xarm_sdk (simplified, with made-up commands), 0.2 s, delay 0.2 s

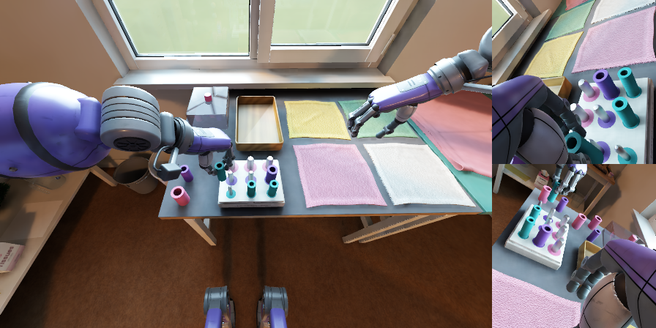R 486 -311 199, 0 0 -100, 20 98 0, 46, tips 15 17 125, 23 77 126, 6 77 125, -10 40 66. L 415 66 146, -1 0 -100, -64 77 0, 16, tips 16 -29 124, 24 -61 126, 6 -60 126, -10 -43 56. Base. Head 0 55. Camera 181 0 494, 57 0 -82, 0 -100 0
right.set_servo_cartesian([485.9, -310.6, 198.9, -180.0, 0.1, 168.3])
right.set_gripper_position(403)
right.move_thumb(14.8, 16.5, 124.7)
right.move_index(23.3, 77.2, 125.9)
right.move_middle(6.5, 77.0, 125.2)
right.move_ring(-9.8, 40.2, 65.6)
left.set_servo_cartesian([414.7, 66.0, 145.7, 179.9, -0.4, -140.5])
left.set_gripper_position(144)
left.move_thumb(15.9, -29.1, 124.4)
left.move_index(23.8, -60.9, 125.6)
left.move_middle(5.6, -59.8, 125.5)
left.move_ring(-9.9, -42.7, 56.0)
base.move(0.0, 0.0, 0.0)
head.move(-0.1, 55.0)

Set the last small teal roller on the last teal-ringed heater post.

right.set_servo_cartesian([486.0, -310.6, 198.9, -180.0, 0.1, 168.3])
right.set_gripper_position(400)
right.move_thumb(14.8, 16.4, 124.7)
right.move_middle(6.4, 76.3, 125.1)
right.move_ring(-9.9, 40.6, 65.1)
left.set_servo_cartesian([391.5, 44.7, 144.4, 180.1, -0.3, -139.7])
left.set_gripper_position(14)
left.move_thumb(15.9, -41.1, 121.4)
left.move_index(22.6, -53.9, 123.5)
left.move_middle(5.5, -54.4, 123.4)
left.move_ring(-9.8, -42.1, 56.1)
base.move(-0.1, 0.2, 0.0)
head.move(-0.3, 55.0)
